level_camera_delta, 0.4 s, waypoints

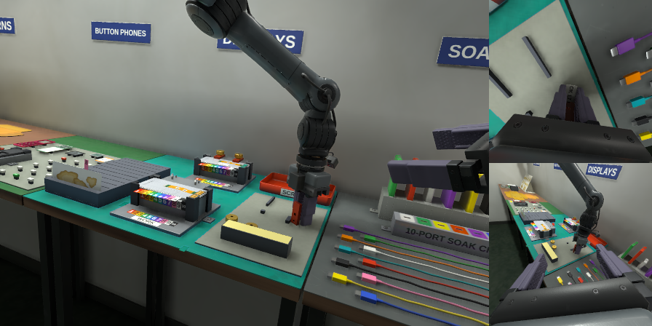R 241 66 390, -45 26 85, 76 -38 52, 94. L 171 299 686, 0 100 0, 51 0 -86, 20. Base. Camera 316, 3 25 97, 99 -10 0

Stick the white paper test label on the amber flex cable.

L500500500500500500499
